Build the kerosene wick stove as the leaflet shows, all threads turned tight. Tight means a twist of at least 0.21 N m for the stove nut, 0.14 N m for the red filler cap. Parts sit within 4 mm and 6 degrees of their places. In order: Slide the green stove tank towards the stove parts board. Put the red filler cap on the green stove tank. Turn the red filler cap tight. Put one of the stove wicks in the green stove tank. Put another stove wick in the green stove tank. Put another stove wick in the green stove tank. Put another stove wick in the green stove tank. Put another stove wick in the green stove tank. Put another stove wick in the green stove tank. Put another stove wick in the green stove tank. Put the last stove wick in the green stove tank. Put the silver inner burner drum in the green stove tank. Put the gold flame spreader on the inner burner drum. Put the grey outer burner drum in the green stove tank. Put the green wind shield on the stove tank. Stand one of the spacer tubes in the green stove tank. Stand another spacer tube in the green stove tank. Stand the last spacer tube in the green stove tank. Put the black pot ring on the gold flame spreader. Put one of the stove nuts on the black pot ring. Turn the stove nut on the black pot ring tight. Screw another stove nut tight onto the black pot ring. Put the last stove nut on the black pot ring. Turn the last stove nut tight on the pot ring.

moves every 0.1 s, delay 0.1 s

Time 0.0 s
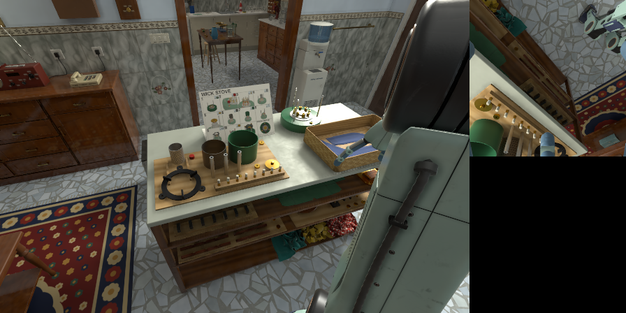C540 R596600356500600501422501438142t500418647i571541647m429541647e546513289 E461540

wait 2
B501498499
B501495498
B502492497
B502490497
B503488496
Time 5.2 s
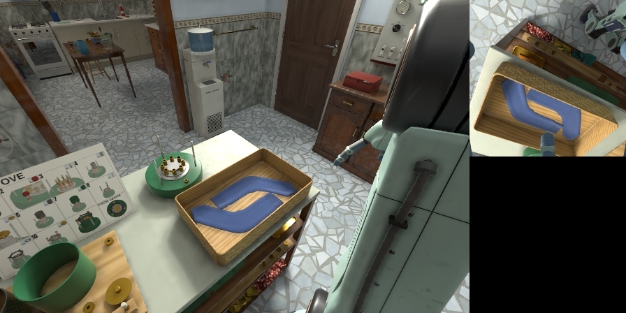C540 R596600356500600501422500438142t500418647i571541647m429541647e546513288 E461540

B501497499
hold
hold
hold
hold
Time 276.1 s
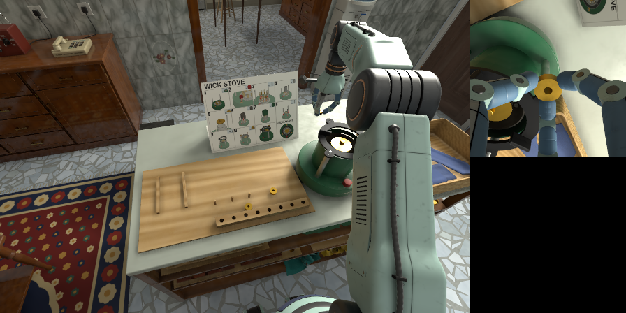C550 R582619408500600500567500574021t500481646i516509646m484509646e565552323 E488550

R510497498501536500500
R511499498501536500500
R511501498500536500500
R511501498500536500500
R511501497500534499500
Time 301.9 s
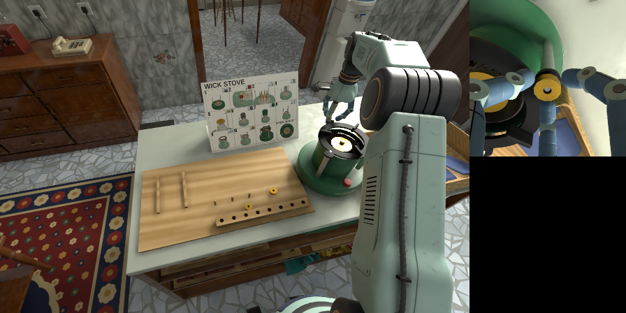C550 R593625405501600501545499590031t500477647i521512646m479512646e570550321 E488550

R500501500500441501500
R500500500500440501500
R500500499500440500500
R500500500500444500500t500505500i496498500m504498500
R500500500500466500500
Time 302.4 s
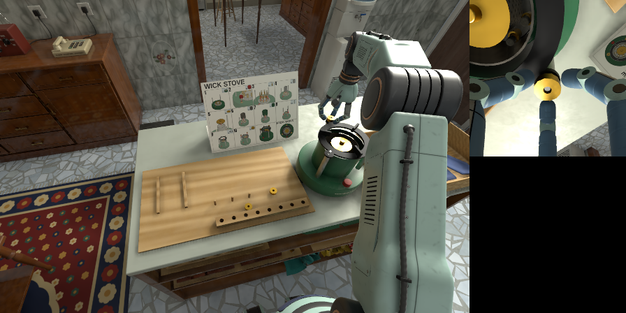C550 R593625405500600501448499585031t500477647i521512646m479512646e570550321 E488550

R500500500500488500500t500505500i496498500
Rt500501500i496497500m504498500
Rt500503499i498498499m502499499
Rt500507497i492495496m508495496
Rt500512495i487492493m513492493
Rt500513494i486492492m515492492
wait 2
R500500500500524500500m513491493
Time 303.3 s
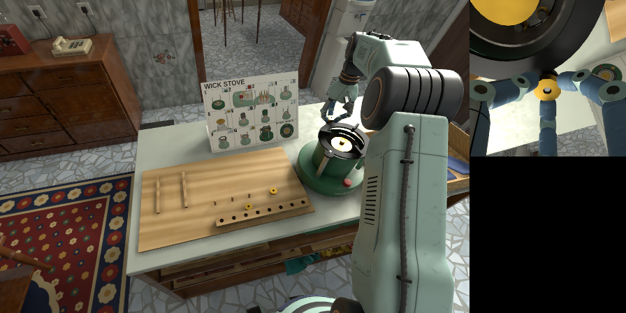C550 R593625405500600501425499566021t500482646i516510646m484510646e570550321 E488550

R500500500500549500500
R499500500500559500500
R500500500500559499500
R500500500500560499500
R500500500500560500500
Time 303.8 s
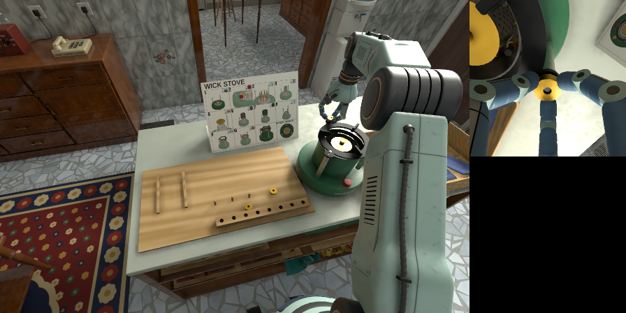C550 R593625405501600501506499600021t500482646i516510646m484510646e570550322 E488550

R500500500500560500500
R500500499500559500500
R500500499500559499500
R500500500500559499500
R500500500501560500500
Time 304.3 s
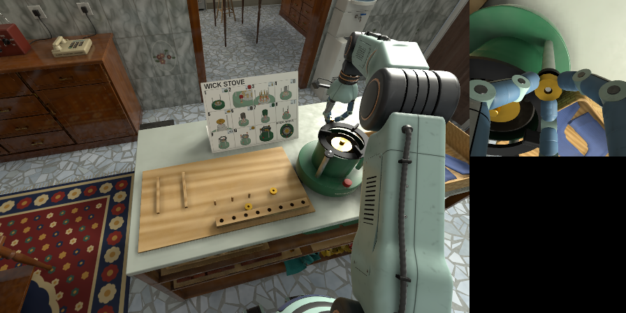C550 R593625405501600500587500549021t500482646i516510646m484511646e570551322 E488550

R500499499501560500500t500511495m512489493
R500499499500559499500
R499500500500559499500
R499500500500560500500
R500500499500560500500
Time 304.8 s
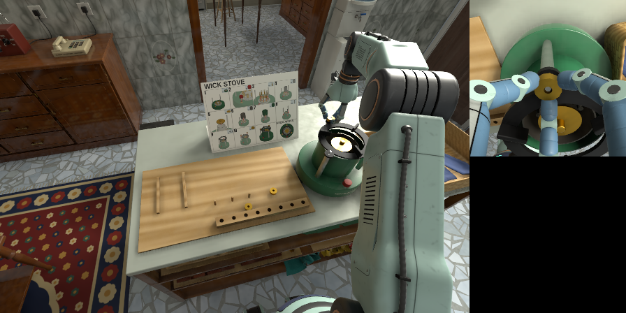C550 R593625405500600499582499443021t500482646i517510646m485511646e570551322 E488550

R500500499500560499500m510489493
R499500500500556499500t500509496i489494495m508492495
R499500500500535500500t500503499i496498499m503497499
R499499500500513500500t500499500i501501500m499501500
Rt500497500i503502500m497502500
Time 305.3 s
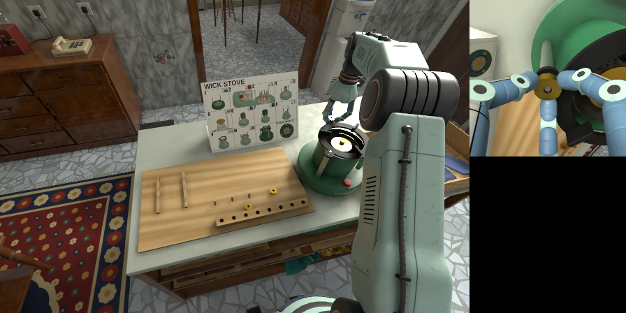C550 R593625405499600500499500400022t500481647i517509646m484510646e571551322 E488550

hold
R500500500
R500500500500496500500
R500500500500475500500t500498500m499500500
R500500500500453500500
